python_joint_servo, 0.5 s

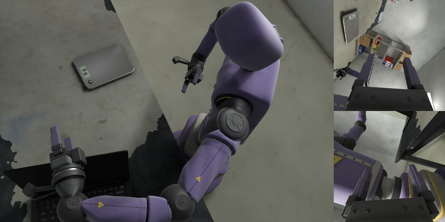R joints 57 59 -124 91 18 72 -100, 193 -102 57, -3 99 14, 35 14 -93, 68. L joints 107 81 -91 63 -17 69 26, 435 357 339, 64 -74 -20, 31 1 95, 52. Torso joints 263. Camera 200 483 951, 4 -44 -90, -92 -36 14
right.servo_j([0.987, 1.024, -2.162, 1.587, 0.318, 1.253, -1.754])
right.gripper.move(0.068)
left.servo_j([1.860, 1.419, -1.594, 1.106, -0.299, 1.209, 0.451])
left.gripper.move(0.052)
torso.move(0.263)

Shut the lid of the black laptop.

right.servo_j([0.826, 1.039, -2.160, 1.506, 0.470, 1.200, -1.593])
left.servo_j([2.094, 1.247, -1.698, 1.046, -0.812, 1.548, 0.503])
torso.move(0.265)
